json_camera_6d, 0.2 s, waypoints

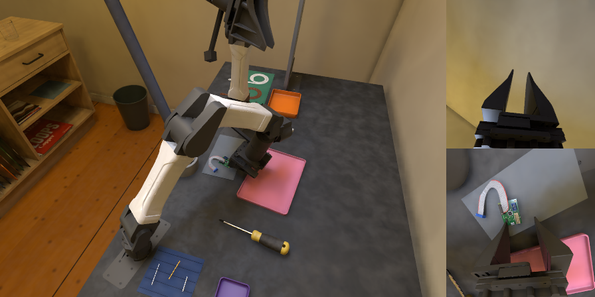R 39 38 933, -24 53 81, 58 -59 56, 51. L 86 -213 563, 73 61 -32, 64 -42 65, 27. Camera 705, 0 -71 -71
{"right": {"position": [0.039, 0.038, 0.933], "rotation": [-0.781, -0.602, 0.169, 0.579, -0.595, 0.558], "gripper": 0.051}, "left": {"position": [0.086, -0.213, 0.563], "rotation": [-0.263, 0.676, 0.689, 0.635, -0.416, 0.651], "gripper": 0.027}}

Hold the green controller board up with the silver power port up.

{"right": {"position": [0.039, 0.038, 0.933], "rotation": [-0.781, -0.602, 0.169, 0.579, -0.595, 0.558], "gripper": 0.060}, "left": {"position": [0.086, -0.213, 0.563], "rotation": [-0.264, 0.676, 0.688, 0.634, -0.416, 0.652], "gripper": 0.027}}
